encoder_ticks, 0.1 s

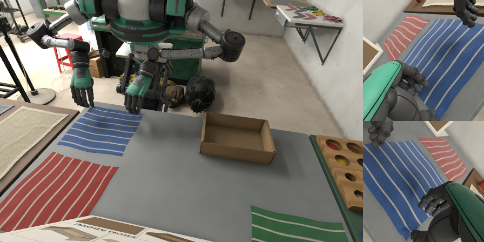R joints 51 53 -61 130 35 -72 48, 438 -94 852, 2 0 -100, 92 38 2, 41, tips 14 18 125, 22 74 127, 4 73 127, -12 71 122, -28 77 110. L joints 67 59 -78 131 37 -64 56, 436 102 852, 3 -1 -100, -93 37 -4, 39, tips 14 -18 124, 22 -73 126, 4 -72 125, -13 -71 122, -28 -76 110. Torso joints 228. Base. Camera 1071 385 1357, -76 -10 -65, -18 98 5
2626,2654,1358,3528,2445,1232,2589,41,14,18,125,22,74,127,4,73,127,-12,71,122,-28,77,110,2811,2723,1159,3542,2465,1314,2689,39,14,-18,124,22,-73,126,4,-72,125,-13,-71,122,-28,-76,110,228,0,0,2048

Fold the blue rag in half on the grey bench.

2621,2651,1354,3528,2438,1231,2593,48,14,15,124,22,78,126,3,78,125,-12,78,121,-28,81,109,2806,2721,1156,3542,2459,1312,2693,49,15,-14,124,21,-78,126,4,-78,125,-13,-79,121,-27,-81,109,228,0,0,2048
